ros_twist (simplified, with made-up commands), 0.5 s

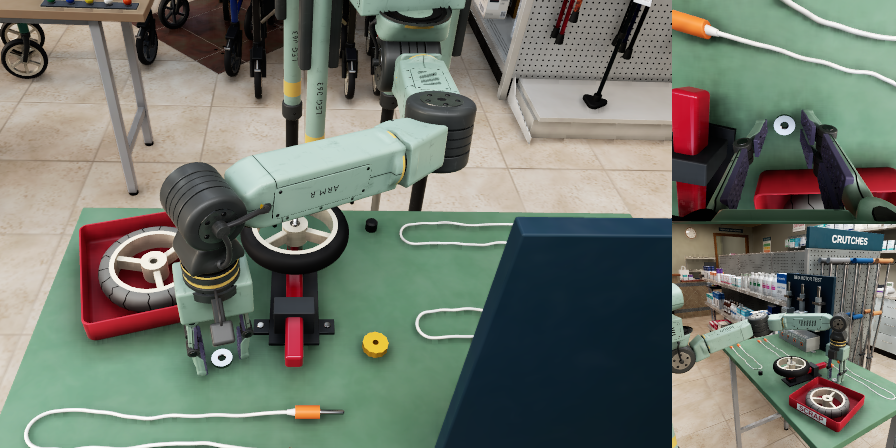R 707 -427 22, 0 0 -100, 0 -100 0, 42. Camera 1174 -445 670, -69 24 -68, 28 96 6

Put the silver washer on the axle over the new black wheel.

twist: {linear: {x: 0.000, y: 0.000, z: -0.007}, angular: {x: 0.00, y: 0.00, z: 0.00}}
gripper: {position: 0.021}
